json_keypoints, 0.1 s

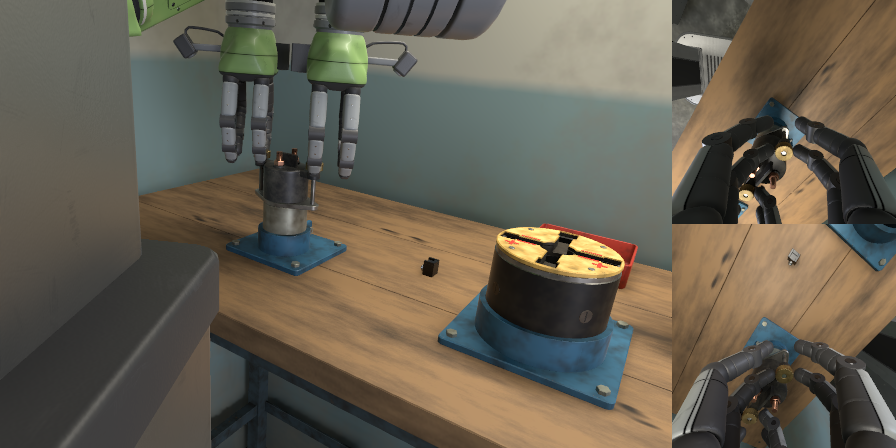R 440 -123 134, 0 1 -100, -99 -11 0, 22, tips 18 -19 146, 18 19 147, -18 19 146, -18 -19 147. L 478 -12 133, 0 0 -100, 99 11 0, 23, tips 18 19 147, 18 -20 147, -18 -19 147, -18 19 147. Camera -175 -173 274, 94 6 -34, 9 -99 7
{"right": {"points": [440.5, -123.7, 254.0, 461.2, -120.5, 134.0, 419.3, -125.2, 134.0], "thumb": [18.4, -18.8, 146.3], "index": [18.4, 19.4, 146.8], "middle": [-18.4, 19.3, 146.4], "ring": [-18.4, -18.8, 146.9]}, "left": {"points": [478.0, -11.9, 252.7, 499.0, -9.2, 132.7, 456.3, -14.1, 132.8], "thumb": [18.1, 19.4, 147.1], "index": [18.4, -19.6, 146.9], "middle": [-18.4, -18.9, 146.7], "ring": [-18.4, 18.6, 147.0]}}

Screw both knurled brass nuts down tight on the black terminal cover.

{"right": {"points": [439.7, -124.2, 253.8, 456.6, -122.0, 133.7, 422.2, -124.5, 133.8], "thumb": [18.3, -14.2, 146.2], "index": [18.4, 13.9, 146.8], "middle": [-18.4, 14.3, 146.4], "ring": [-18.4, -14.9, 146.8]}, "left": {"points": [479.3, -12.3, 253.0, 495.2, -10.8, 133.0, 462.4, -13.1, 133.1], "thumb": [18.1, 14.6, 146.8], "index": [18.4, -13.7, 146.8], "middle": [-18.4, -13.9, 146.7], "ring": [-18.4, 15.0, 146.8]}}
